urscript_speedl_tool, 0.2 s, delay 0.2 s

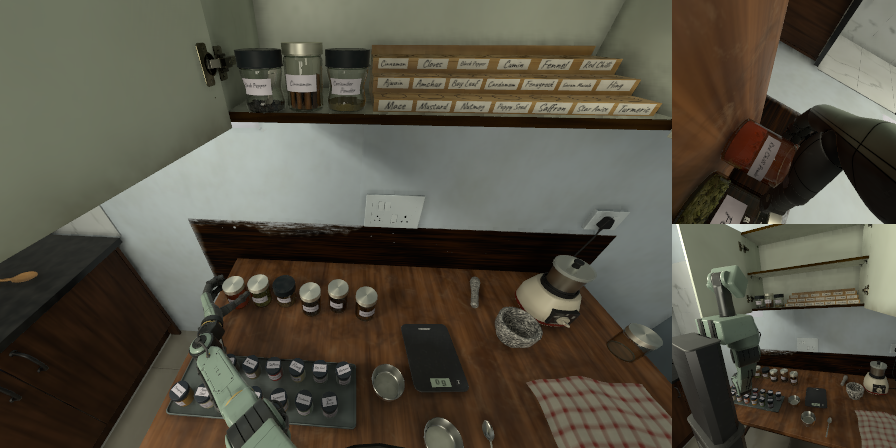R -397 791 598, 41 17 89, -91 0 42, 96, tips 20 -2 149, 27 114 150, 5 114 150, -16 115 145. Base. Head 24 38. Camera 879, 0 62 79, 100 0 0

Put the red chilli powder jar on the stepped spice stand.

speedl(in_tool([0.004, 0.000, 0.000, 0.00, 0.00, 0.00]), a=5)
rq_move(42)
set_thumb([0.000, 0.000, 0.000])
set_index([0.000, 0.000, 0.000])
set_middle([0.000, 0.000, 0.000])
set_ring([0.000, -0.005, 0.000])
set_base([0.000, 0.000, 0.00])
set_head([0.00, 0.00])
